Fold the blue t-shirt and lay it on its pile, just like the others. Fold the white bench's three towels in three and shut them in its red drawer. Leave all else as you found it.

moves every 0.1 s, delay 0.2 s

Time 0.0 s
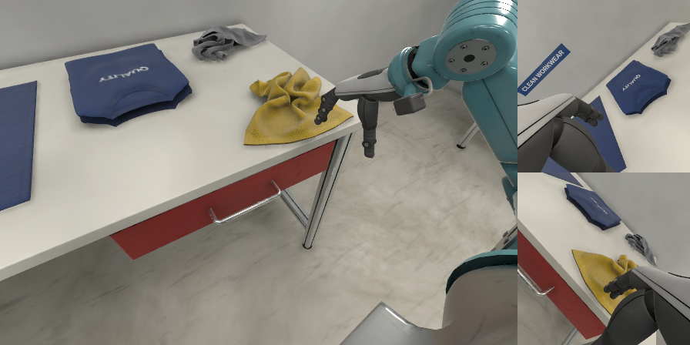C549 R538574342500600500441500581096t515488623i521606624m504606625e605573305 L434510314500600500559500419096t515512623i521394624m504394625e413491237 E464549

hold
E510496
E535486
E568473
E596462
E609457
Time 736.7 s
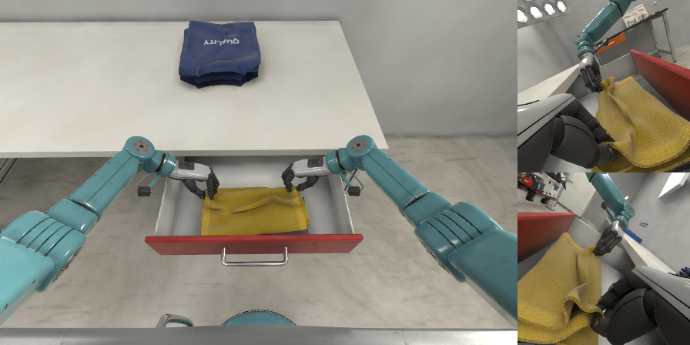C556 R525659345473596492406476523002t515540622i521557624m504557623e576592283 L464657338527594477406520471000t514463625i518450625m504450626e417593280 E500556

R500492490496500500500 L500495495
R500493490496500500500t501510497 L500495495
R501494491497500500500 L500496496500499500500
R500495493498500500500 L500496496
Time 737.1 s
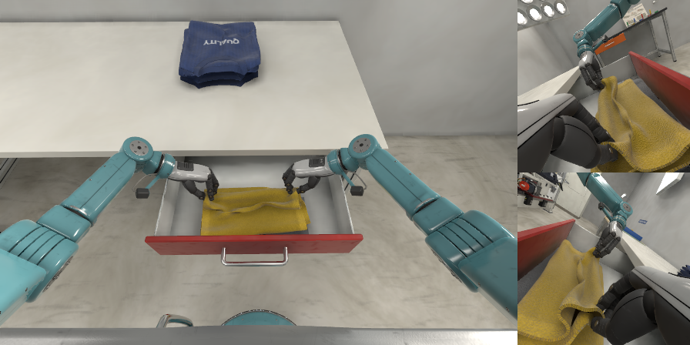C556 R525655341473595487406477525002t515540622i521557624m504557623e580594280 L464655336527594479406520471000t514463625i518450625m504450626e414594277 E500556

R500496494498500500500m500497499 L500496497
R500497495 L500497498501500500500
R500497496499500500500 L500498498
hold
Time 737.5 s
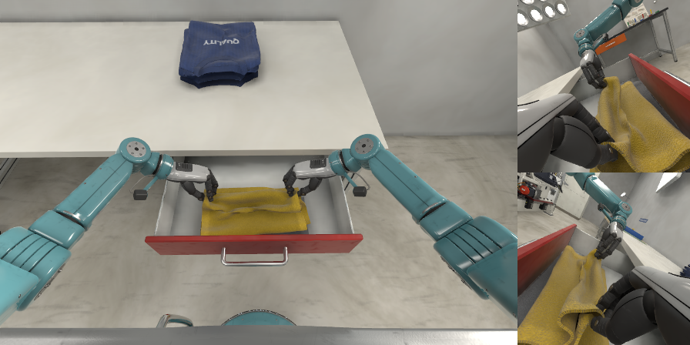C556 R525653338474595483406478526001t515540623i521557624m504557623e582594278 L464653334527594479407520470000t514463625i518450625m504450626e412595274 E500556

hold
hold
R500498498 L500499499
R500496496 L500497497499500500500
R500496495499501500500 L500496496
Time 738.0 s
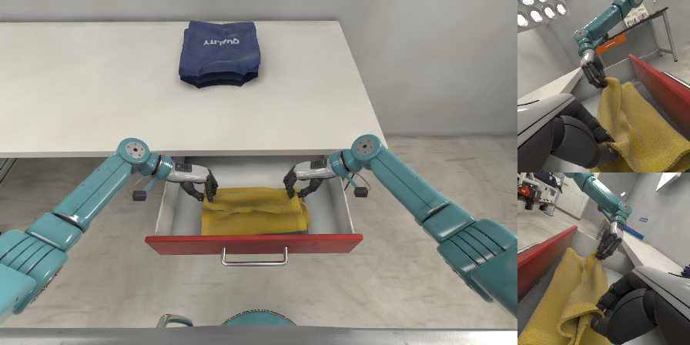C556 R525652337474595482406479526001t515540623i521557624m504556623e584594277 L464653334527594480407520470000t514463625i518450625m504450626e411595273 E500556

R500495494 L500496496
R500494493 L500496495499499500500
R500493491 L500494493
R500492490499500500500 L500493492498500500500
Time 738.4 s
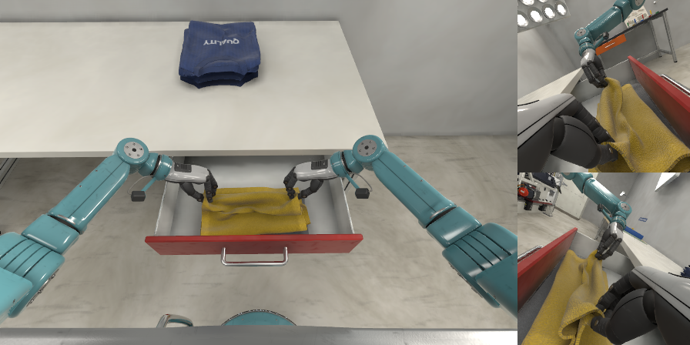C556 R525650335473595482406479527001t515540623i521557624m504556623e585595275 L464651332527594479407520470000t514463625i518450625m504450626e410596272 E500556

R500490489 L500492491498500500500
R501489487499500500500 L500491490498500500500
R500488485499501500500 L500490488498499500500
R500486484 L501488487498499500500e487497492
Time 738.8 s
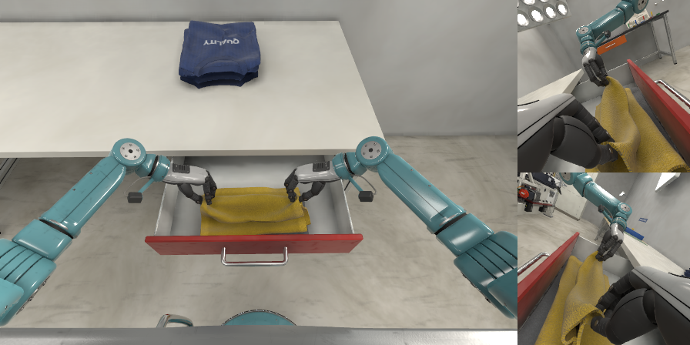C556 R525646330474595481406479528001t515540623i521557624m504556623e591595271 L464648328527594477407519469000t514463625i518450625m504450626e406596269 E500556

R500485484498500500500 L500487487497500500500
R501485484498500500500 L500487486497500500500
R500485484i500492497 L501487486497499500500
R500484484499501500500 L501486486497499500500
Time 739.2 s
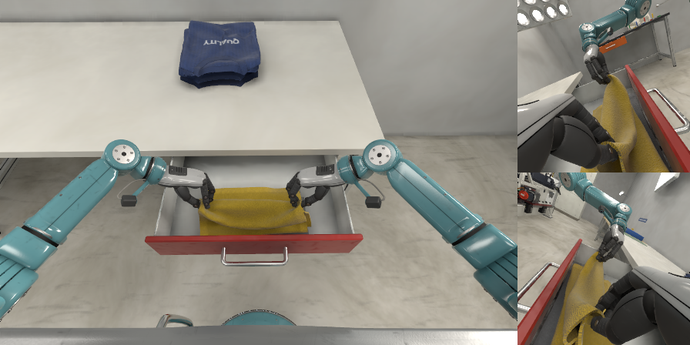C556 R525641324474594480406480529001t515540623i521557624m504556623e595595268 L464643324527593475407518468000t514463625i518450625m504450626e402595266 E500556

R500485484498501500500 L500486486497500500500
R500485485t501510496 L500487487497500500500
R500486486498500500500 L500488488
R500488487 L500489488498499500500
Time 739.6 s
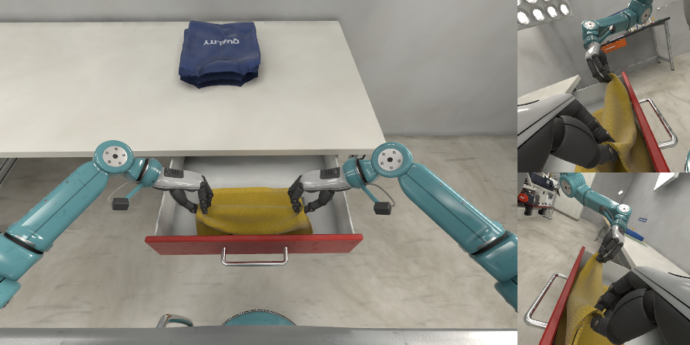C556 R525634316474594479407481530001t515540623i521557624m504556623e601593263 L464637317526592471407516466000t514463625i518450625m504450626e397593262 E500556

R500489488499501500500 L500489490497499500500
R500491490 L500491492
R500492491499501500500 L500493492498500500500
R500493493 L500494493498499501500
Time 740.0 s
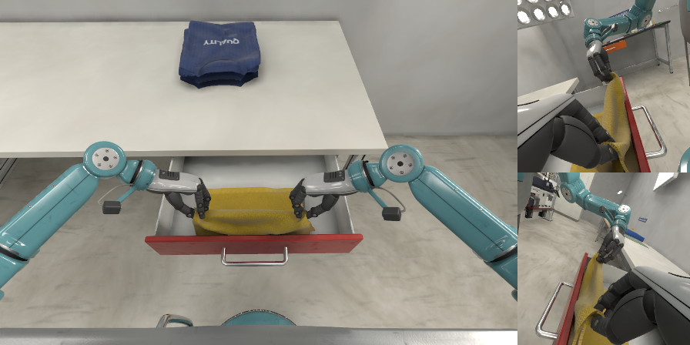C556 R525629311474594477407481531001t516541623i521557624m504556623e604592261 L465633313527591468408515465000t514463625i518450625m504450626e395593260 E500556

R500494494 L500494495498499501500
R500495495 L500495496498499500500
R500496495500501500500 L500496496
R500499497499501500500 L500499498499500500500
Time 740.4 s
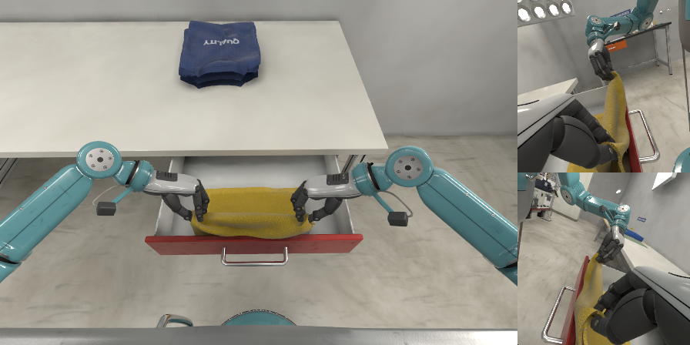C556 R525626308474594477407482532001t515541623i521557624m504556623e606591259 L464629309526590466408513463000t514463625i518450625m504450626e392592258 E500556

R500503500 L500501500
R500506502498500500500 L501504501499500500500
R500507502497500500500 L500505500
R500508502496500500500 L500506500499500500500
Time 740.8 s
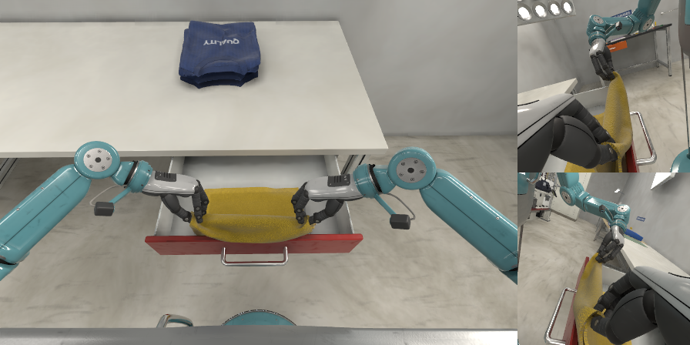C556 R525626307474594476407482533001t515541623i521557624m504556623e606591258 L464629309527590465408513463000t514463625i518450625m504450626e392591258 E500556

R500508503497500500500 L500506501
R500507502498500500500 L500504501
R500504501 L500502500
R500502501499500500500 L500501500
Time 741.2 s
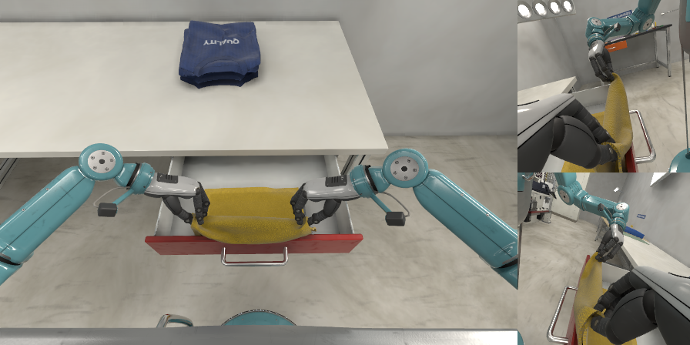C556 R525629308473592472407484534001t515541623i521557624m504556623e604592259 L465631309527589464408512462000t514463625i518450625m504450626e393592258 E500556

L500501500
R500500500
hold
hold
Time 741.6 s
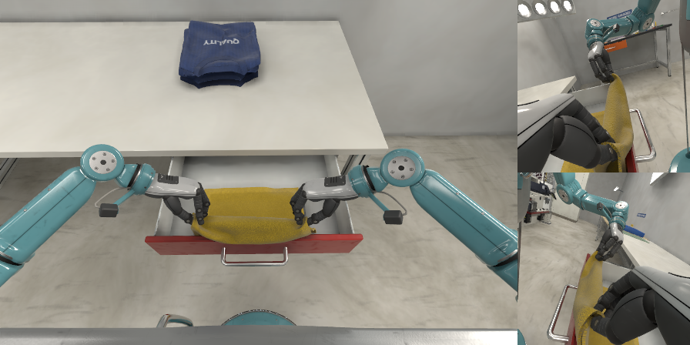C556 R525630308473592471407484534001t515541623i521557624m504556623e604593260 L465632309527589464408512462000t514463625i518450625m504450626e393592258 E500556

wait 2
R500500501 L500500501
R500500503 L500500502
R500500504 L500500503
R500500504 L500500504
R500500504 L500501504
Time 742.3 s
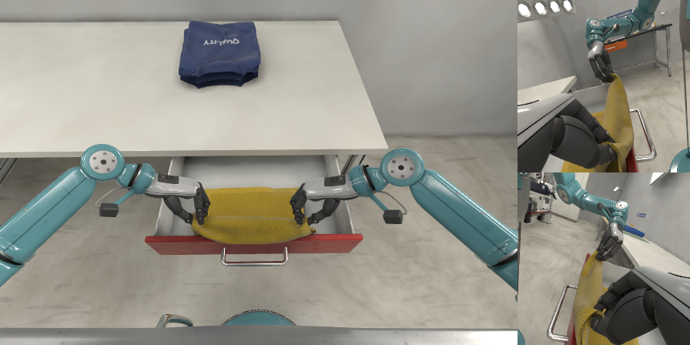C556 R525630308473592471407484534001t515541623i521557624m504556623e604593260 L465632309527589464408512462000t514463625i518450625m504450626e394592259 E500556

R499501504 L499501504
R499501505 L499501504
R500501505 L499502504
R500502504 L500502503
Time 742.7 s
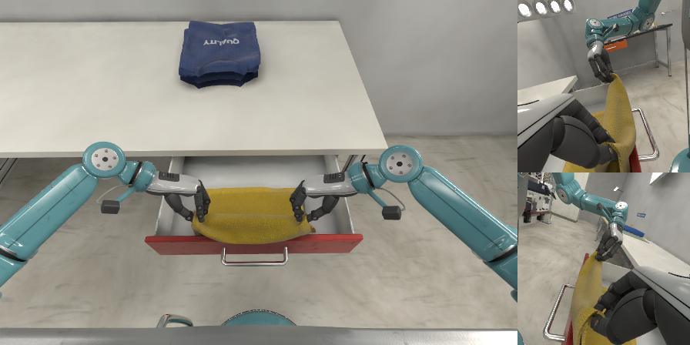C556 R525630310473592471407484534001t515541623i521557624m504556623e603593261 L464632311527589464408512463000t514463625i518450625m504450626e394592260 E500556

R500503503 L500502503
R499504502 L499504502
R499505502 L499505501
R500507501 L500506500
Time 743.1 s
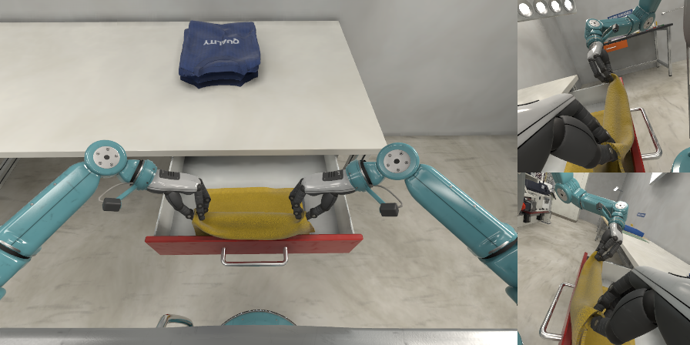C556 R525631312473592471407484534001t515541623i521557624m504556623e602593262 L464633312527589464408512463000t514463625i518450625m504450626e395593261 E500556

R500509501 L500507500
R500510501 L500507500
R500509501 L499507501
R500507501501500500500 L499506501
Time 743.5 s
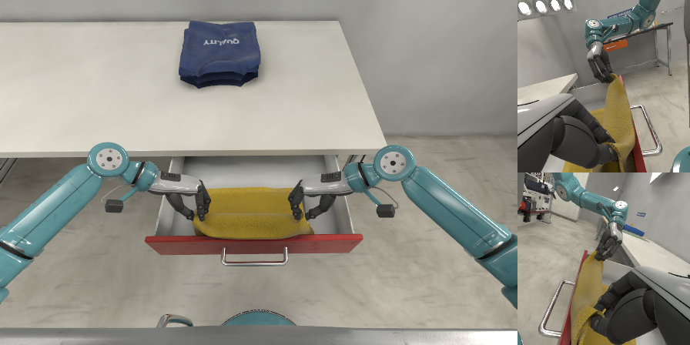C556 R525635313473592471407484534001t515541623i521557624m504556623e600594262 L464636312527589464408512463000t514463625i518450625m504450626e396593261 E500556

R500507502501499500500 L500506502
R500506503501499500500 L500505503
R499505504 L500504503501501500500
R500505504501500500500 L500503503
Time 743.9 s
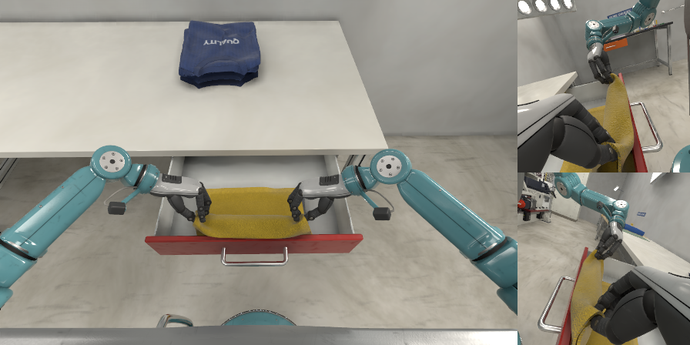C556 R525637313474592471407484534001t515541623i521557624m504556623e599595262 L464639313527589464408512463000t514463625i518450625m504450626e397594261 E500556

R500504504 L500503503
R500503504501500500500 L500503503
R500503503501499500500 L500503503
R500502503 L500502503
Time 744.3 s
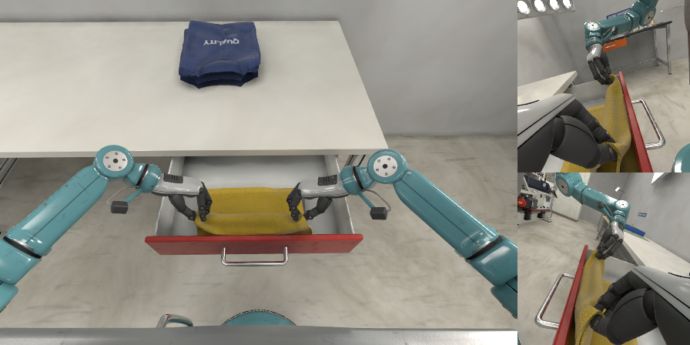C556 R524640315473592472407483533001t515541623i521557624m504556623e598595263 L464640314526589464408513463000t514463625i518450625m504450626e398594262 E500556

R500502503501500500500 L500502503
R500502502 L500501502501501500500
R500502501 L500501502
hold
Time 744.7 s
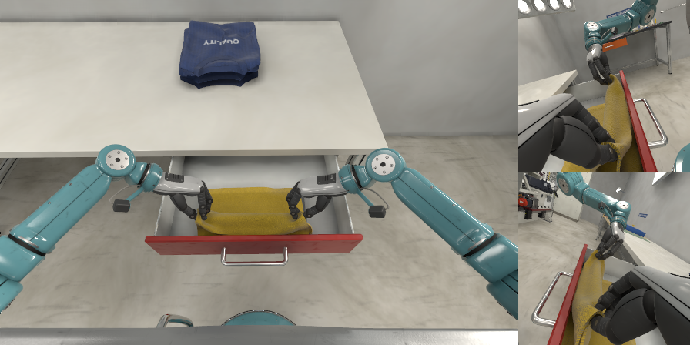C556 R524640316474593473407483532001t516541623i521557624m504556623e597595264 L464641316526589464408513463000t514463625i518450625m504450626e399595263 E500556

hold
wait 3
R500501501 L499501501
R500502503 L499502502
R500503503 L500502503
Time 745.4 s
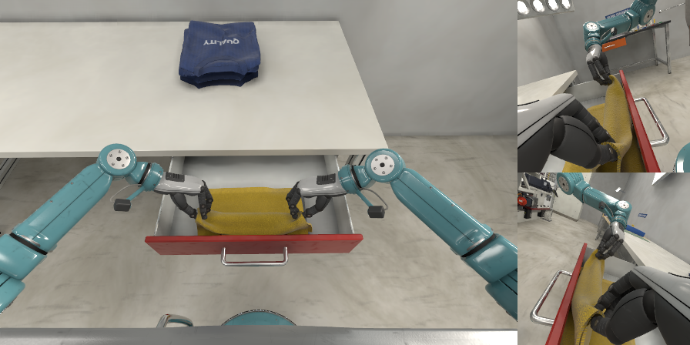C556 R524641317474593474407483532001t515541623i521557624m504556623e597595264 L464642316526590465407513464000t514463625i518450625m504450626e399595263 E500556

R500504503501500500500 L501502504
R500504504 L500503504
R500504505 L500504504
R500505505501500500500 L500505505501500500500
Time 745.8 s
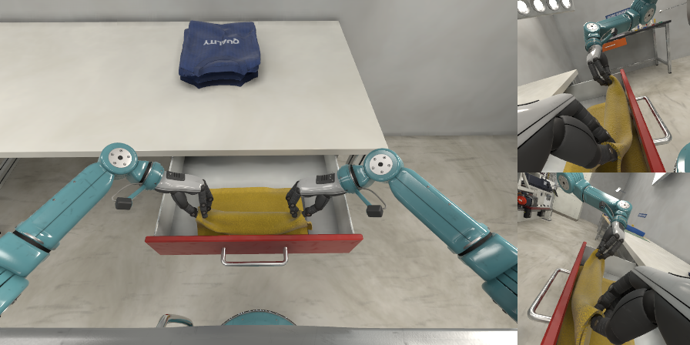C556 R524642318474593474407482532001t516541623i521557624m504556623e596596264 L464642318526590465407513464000t514463625i518450625m504450626e400595264 E500556

R500506506 L499505506
R500506507502500500500 L500505507
R500507508 L500505508501500500500
R500508509502500500500 L500506509
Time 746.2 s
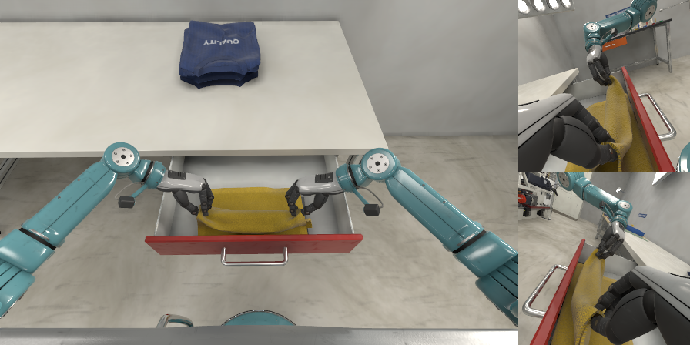C556 R524645320473593475407482532001t516541623i521557624m504556623e595596266 L464644320526590465407513464000t514463625i518450625m504450626e402595266 E500556

R500508510 L500507509501500500500
R500508510502499500500 L500507509501500500500
R500508511502499500500 L500507510502500500500
R500508512502499500500 L500508510
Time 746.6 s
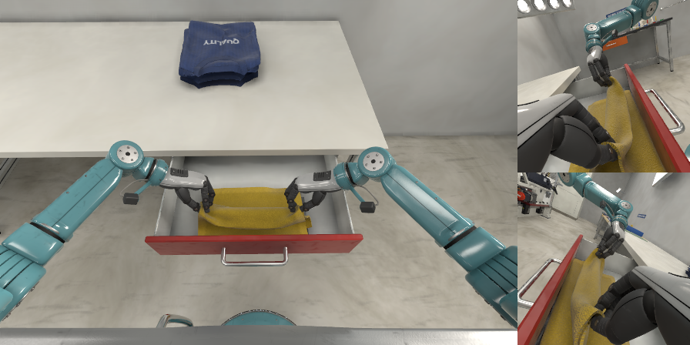C556 R525648324473594478407481531001t516541623i521557624m504556623e592597268 L464647324527590466407514465000t514463625i518450625m504450626e405595268 E500556

R501509512502500500500 L500508510501501500500
R500508512502500500500 L500507510501501500500
R500508512502500500500 L500507509502501500500
R500507511502499500500 L500507509
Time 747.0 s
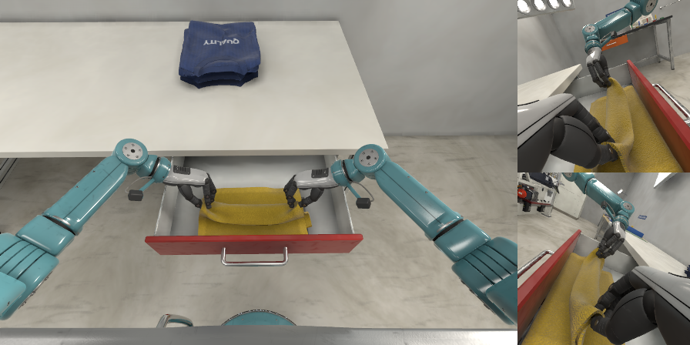C556 R525652329473594480407480530001t516541623i521557624m504556623e588597271 L464650328526591468407515466000t514463625i518450625m504450626e408595272 E500556

R501507511502499499500 L500507509502500500500
R500506510502499499500 L501506509502501500500
R500506509 L500505508502501501500
R500505509502500500500 L500505507
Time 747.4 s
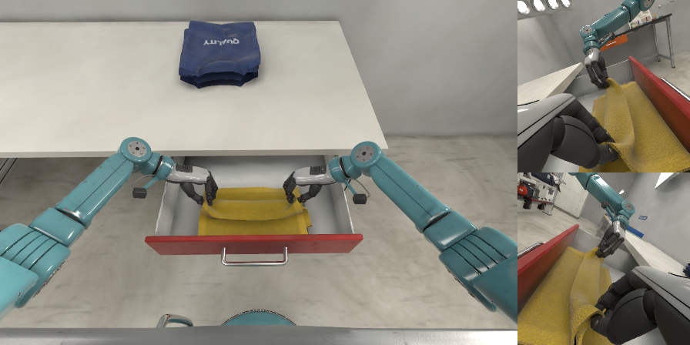C556 R525655335474595482406480528001t516541623i521557624m504556623e583596276 L464654332526592470407516467000t514463625i518450625m504450626e413594276 E500556

R500505508502500500500 L500504507501500501500
R500504507 L500503506
R500503506501499499500 L500503505501501500500
R500502505 L500503504
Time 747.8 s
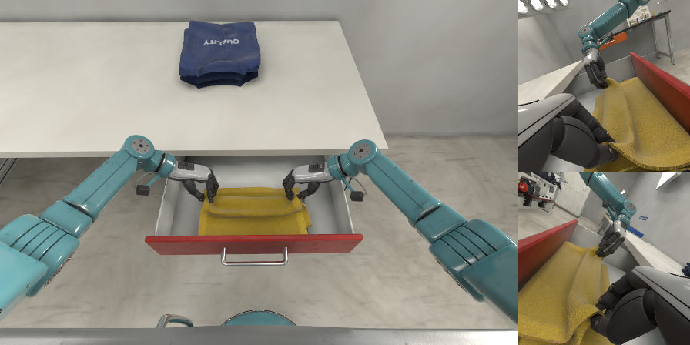C556 R525657338474595484406479527001t516541623i521557624m504556623e581595278 L464655335525592471407516468000t514463625i518450625m504450626e415593279 E500556

R501502505 L500502504501500500500
R500502504501500500500 L500502503
R500502503 L500502503501500500500
hold
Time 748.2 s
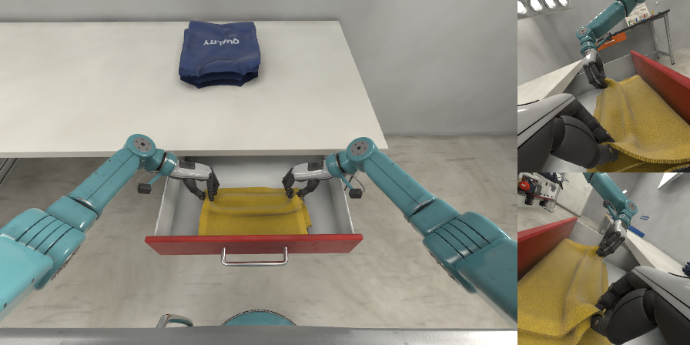C556 R525658340475596485406480526001t516541623i521557624m504556623e578594280 L464656337525593472406516469000t514463625i518450625m504450626e417593281 E500556

hold
R500500500
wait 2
R500501501 L500501501
R500502502501499500500 L500502502501501501500
R500502503 L500502502502501501500
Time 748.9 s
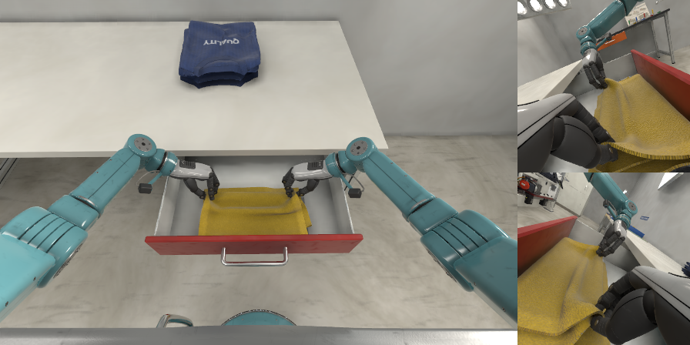C556 R525659341475596485406479526001t516541623i521557624m504556623e578594281 L464657337525593473406516469000t514463625i518450625m504450626e418592281 E500556

R500503504501499499500 L500503502502501500500
R499503505502499499500 L500504503502501500500
R499504506502499499500 L500504504503501501500
R500504505502499499500 L500504504504501501500
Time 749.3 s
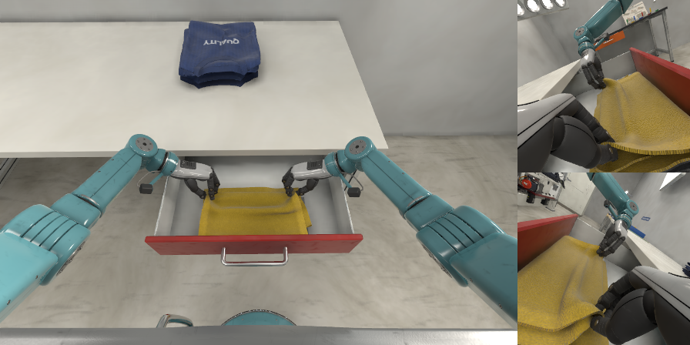C556 R525660343476596487405480524001t516541623i521557624m504556623e575593283 L464658339524594475406517471000t514463625i518450625m504450626e419592283 E500556

R500503505502499499500 L500503504504501501500
R500502504502500499500 L500503503503500501500
R500502503502500499500 L500503503502500501500
R500502502 L500502502502500501500
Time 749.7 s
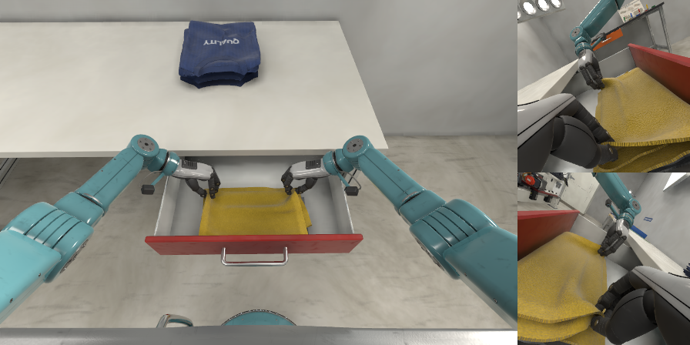C556 R525661345477597489405480523001t516541623i521557624m504556623e573592285 L464660340523595479405517473000t514463625i518450625m504450626e420592283 E500556

hold
R500500501
L500501500
hold
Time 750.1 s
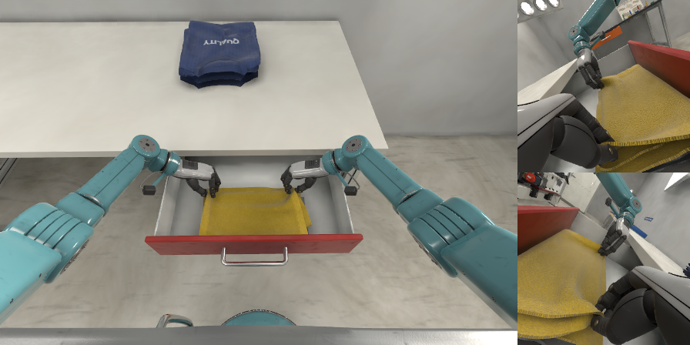C556 R525662345478597490404480522001t516541623i521557624m504556623e572591285 L464660341522596481405516473000t514463625i518450625m504450626e420592283 E500556

hold
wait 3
R502500500501500499500t501509497i499493498m501498500 L498499500t503481493i501512495m501506497
R504500500t500502499i499497499m500501501 L497499500501501501500t502486496i502507497m500503498
R504500500501500499500t500491501i500506500m500508501 L496499500501501502500t502498498i502494500m500494499
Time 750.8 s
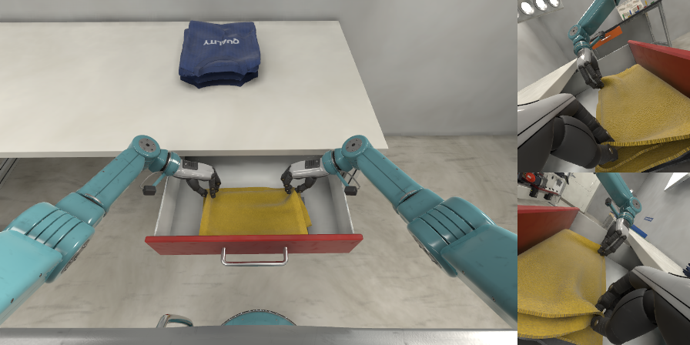C556 R525662345478597491404480522001t516541623i521557624m504556623e572591285 L464661341522596481405516473000t514463625i518450625m504450626e420592283 E500556

R504499501501500499500t500492501i500504500m500505501 L496500500501500502500t501497499i502498500m500497499
R504499500501500498500t500486502i500510501m500509501 L496500501501500501500t501504499i501493499m500493499
R504499500t500494501i500504501m500503501 L496500501501500501500t501502499i501496499m500496499
R505500500500500499500t500492500i500508500m500507500 L495499501501500501500t500508499i501490498m500491499
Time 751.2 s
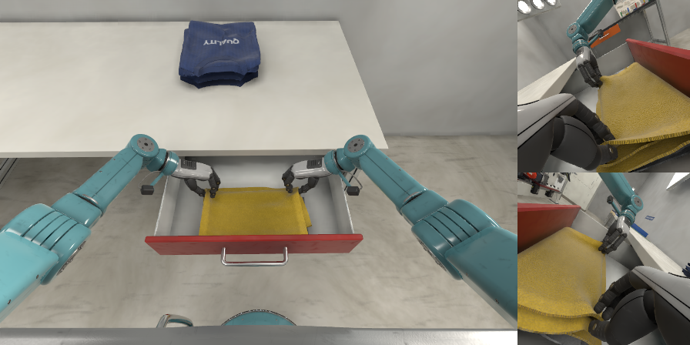C556 R527661346480598492404482522013t515534624i521561625m504562625e574592284 L462660341520596482405515474002t515462624i521445626m504445626e419592282 E500556

R505499501501500499500t500499500i500502500m500502500 L495499500501500502500t500503500i500497500m500497500
R504499501t500494500i500506500m500507500 L496499500501501502500t500507501i500494501m500494501
R504499500501499498500t500498500i500502500m500502500 L497500500501501501500t500505501
R504499500t500493500i500507500m500507500 L496500501501500501500t500510500i500491500m500491500
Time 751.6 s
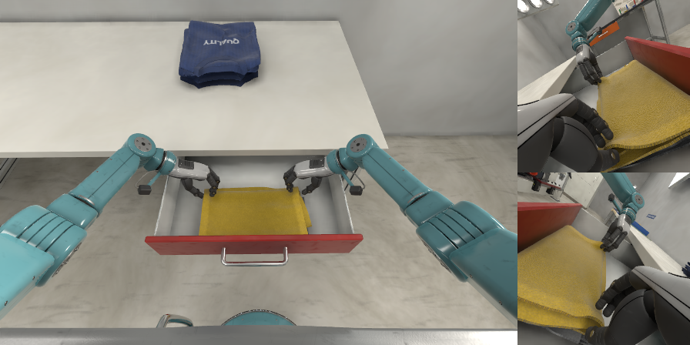C556 R529661346482598493404483522026t515526624i521568625m504568625e576592284 L460660341518597484404513474015t515467624i522438625m504438625e417592282 E500556

R504499500t500498500i500502500m500501500 L496499500501500501500t500502500i500498500m500498500
R504499500501500499500t500493500i500506500m500506500 L496499500501500501500t500505500i500495500m500495500
R504500500 L496499500501500501500t500508500i500492500m500492500
R503500500500500499500 L498500501501500501500
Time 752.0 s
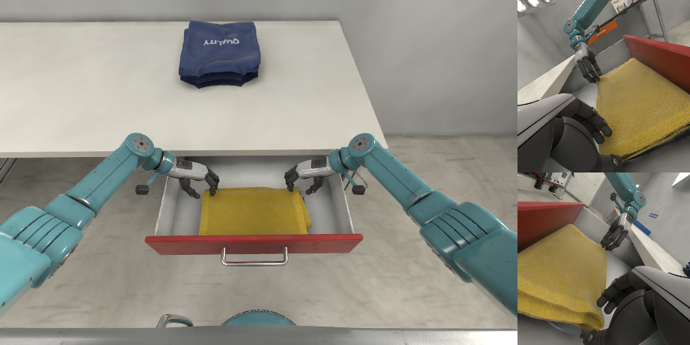C556 R531661346484599494403485521037t515521624i521573625m504573625e578592283 L458660342516598485404512475027t515474624i522432625m504432625e416592281 E500556

L499500500
R500496500 L500496499501500500500
R500492499501500500500 L500493498502500500500
R501489497502500501500 L499490498503500499500t500501500
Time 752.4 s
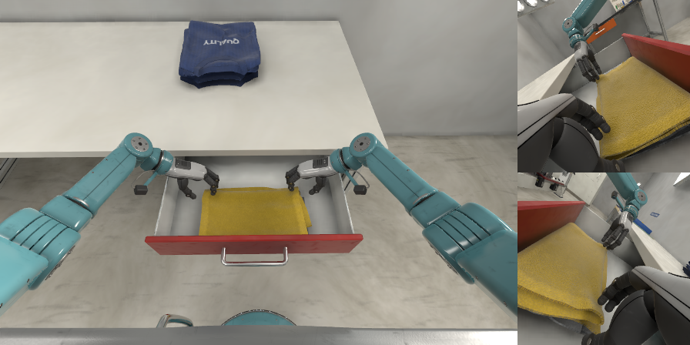C556 R531660346485599494403486521045t515517624i521577625m504577625e578592283 L458659342515598487404511475043t515482624i522424625m504424625e414592280 E500556

R502487497502500501500 L499487498503500499500t500501500i500499500m500499500
R501483496502501501500 L499483497504500499500
R501479495502501501500t500499500i500501500m500501500e520499490 L499480495505499499500t500502500i500498500m500498500
R501476493503502502500e522498488 L499477493505498498500
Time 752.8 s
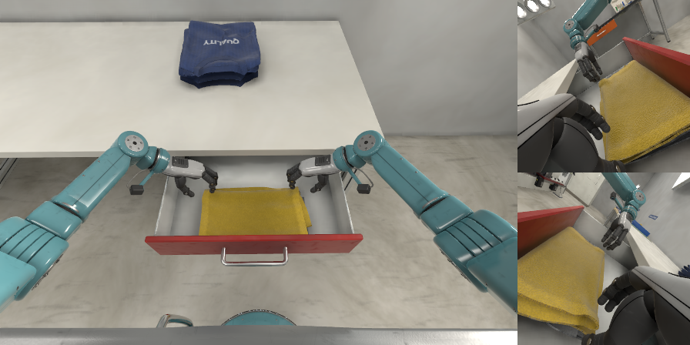C556 R532654345484599497403485521045t515517624i521577625m504577625e584593279 L457654341516598491404513476045t515483624i522423625m504423625e410593276 E500556

R501473492503503503500t500498500i500502500m500502500 L499475492504497498500t500502500m500498500
R501472490502504503500 L499474492504496497500
R501473489502504503500t500498500i500502500 L499474492504496497500t500502500i499498500e480496485
R501475490502503502500m500501500 L499475492504497498500
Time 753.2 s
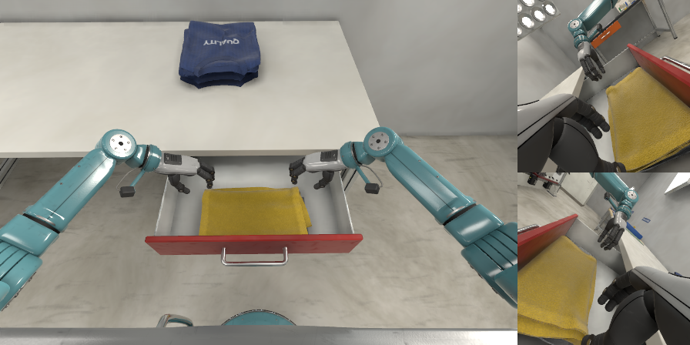C556 R532645342481598502405481524048t515515624i521578625m504578625e591592275 L457645339518598498405517474048t515485624i522422625m504421625e404593271 E500556

R501478491502503502500m500501500 L500479492503498498500m500499500
R501482492501502502500 L500483493503498498500
R501486493501502502500t500499500i500501500m500501500 L500486494502498499500
R500489495 L500489496502498499500
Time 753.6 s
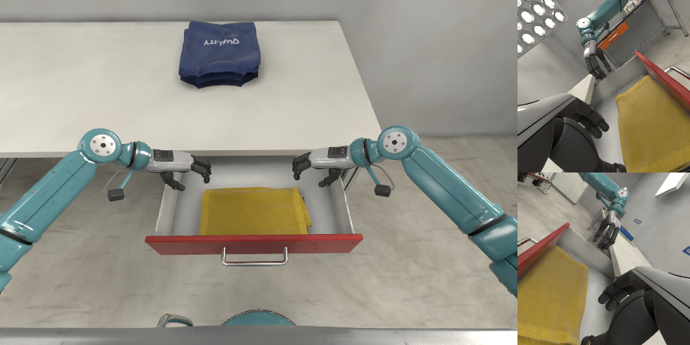C556 R532635338478597506407478528050t515514624i521580625m504580625e598591269 L457635335521598504407521470051t515486624i521420625m504420625e396591265 E500556

R500492496501501501500 L500492497
R500495497 L500496498
hold
L500500500
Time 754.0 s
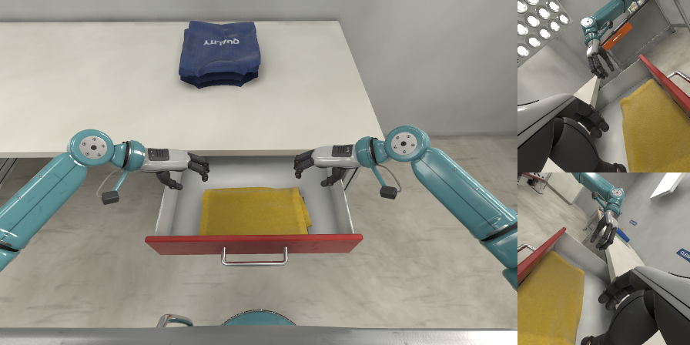C556 R533630336477597507407476529052t515513624i521580625m504580625e601591267 L457630334522597507408523469051t515486624i521420625m504420625e393591262 E500556

hold
L500499500500499500500
R500497500500502500500 L501497500500498499500
R500494500500504500500 L501494501501496499500
R500492500500506500500 L501492501501494500500
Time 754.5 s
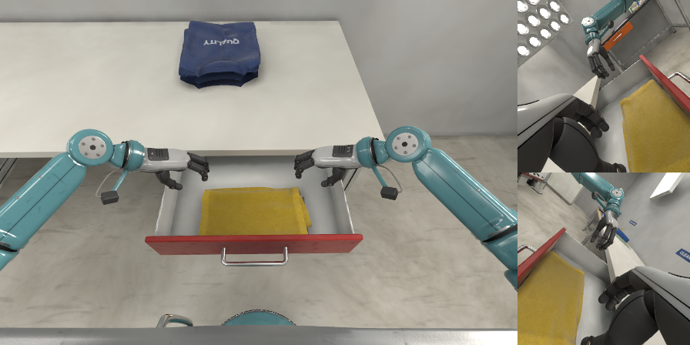C556 R532630336477597508408476530052t515513624i521580625m504580625e602591266 L457630334522597508408524468051t515486624i521420625m504420625e393591261 E500556

R500491500500507500500 L501491501500493500500
R500490501500508500500 L501490501500492500500
R500488501500509501500 L502488501500491500500
R500485500501511501500 L503486501500489499500
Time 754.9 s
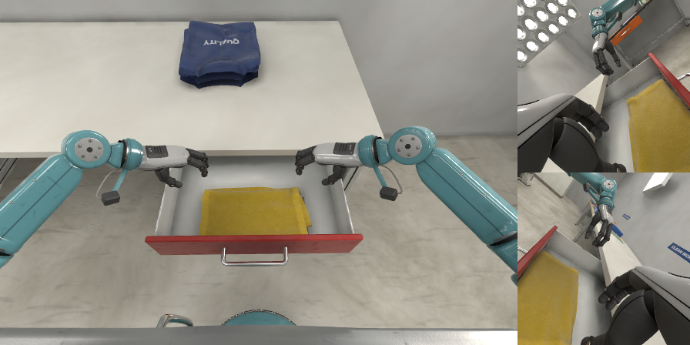C556 R532626336478597509411476538052t515513624i521580625m504580625e603590265 L457627334522597510411524460051t515486624i521420625m504420625e392590260 E500556

R500484500501512500500 L503484502501488499500
R500483501500514500500 L503483502501486500500
R500483501500516501500 L504482502500484500500
R499482500501517501500 L505482502500483499500
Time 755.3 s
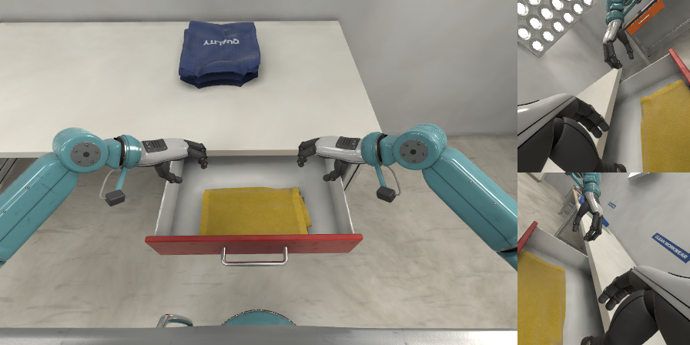C556 R532620336479597514418475552052t515513624i521580625m504580625e605590263 L458620335520597514419525446051t515486624i521420625m504420625e391590258 E500556

R499482501501517501500 L505482502501483499500
R499483501501518501500 L504483502502482499500
R499484502501518501500 L504484503502482499500
R498485502501517500500 L504485503501483499500
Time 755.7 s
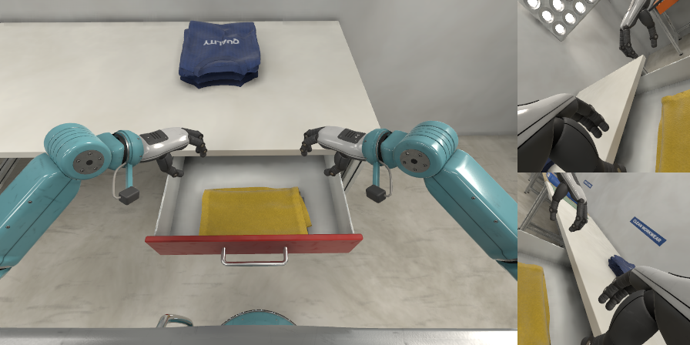C556 R532613337482596520434473570052t515513624i521580625m504580625e604592260 L460613336517597520435526428051t515486624i521420625m504420625e392592256 E500556

R498486503501516500500 L504486503501484499500
R498488503501515501500 L504488502501485500500
R498490502502514501500 L504490502501486500500
R499491502501512500500 L504491502501488500500
